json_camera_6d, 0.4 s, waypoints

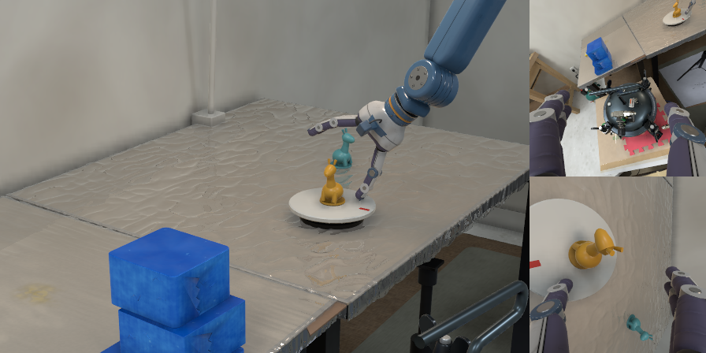R 141 -30 1645, -62 55 56, -55 -81 19, 126, tips 0 -73 146, 12 74 147, -12 75 147. L 376 26 888, -71 44 54, 67 20 72, 126, tips 0 75 145, 12 -74 147, -12 -74 147. Camera 621, 0 -94 -34
{"right": {"position": [0.141, -0.030, 1.645], "rotation": [-0.561, 0.186, -0.807, -0.549, -0.813, 0.194], "gripper": 0.126, "thumb": [0.000, -0.073, 0.146], "index": [0.012, 0.074, 0.147], "middle": [-0.012, 0.075, 0.147]}, "left": {"position": [0.376, 0.026, 0.888], "rotation": [-0.206, -0.876, 0.435, 0.668, 0.198, 0.717], "gripper": 0.126, "thumb": [0.000, 0.075, 0.145], "index": [0.012, -0.074, 0.147], "middle": [-0.012, -0.074, 0.147]}}

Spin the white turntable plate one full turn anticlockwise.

{"right": {"position": [0.137, -0.029, 1.655], "rotation": [-0.562, 0.185, -0.806, -0.544, -0.816, 0.192], "gripper": 0.126, "thumb": [0.000, -0.077, 0.145], "index": [0.012, 0.073, 0.147], "middle": [-0.012, 0.074, 0.147]}, "left": {"position": [0.375, 0.027, 0.888], "rotation": [-0.209, -0.875, 0.436, 0.670, 0.197, 0.716], "gripper": 0.126, "thumb": [0.000, 0.075, 0.145], "index": [0.012, -0.074, 0.147], "middle": [-0.012, -0.074, 0.147]}}
